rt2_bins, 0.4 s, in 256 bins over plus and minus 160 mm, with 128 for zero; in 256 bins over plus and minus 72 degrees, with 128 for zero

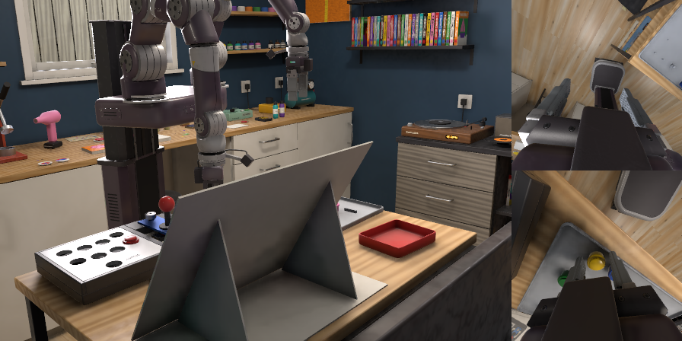R 319 -301 848, 0 0 -100, -44 90 0, 47. L 380 190 1087, 0 0 -100, 0 -100 0, 94. Base. Camera 886 -1358 1263, -38 89 -25, 92 39 -3

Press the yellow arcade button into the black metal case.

0 128 128 128 128 128 128 237 128 128 128 128 128 128 0 128 128 128
